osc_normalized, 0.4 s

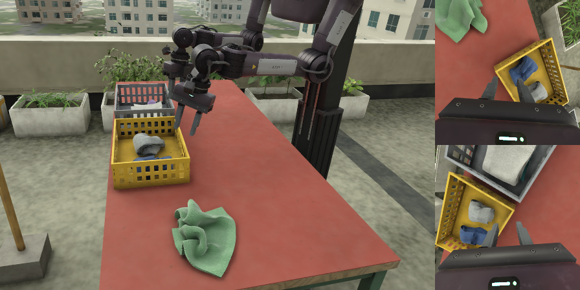R 496 -124 983, 13 2 -99, -92 -38 -13, 38. L 571 163 986, 24 -7 -97, 68 -70 22, 42. Base. Camera 888 976 1391, -41 -78 -47, -90 44 5

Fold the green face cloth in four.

[-0.086, 0.199, -0.020, 0.093, 0.021, -0.403, 0.30, -0.001, 0.002, 0.000, 0.000, 0.000, 0.000, 0.24, 0.000, 0.000, 0.000]
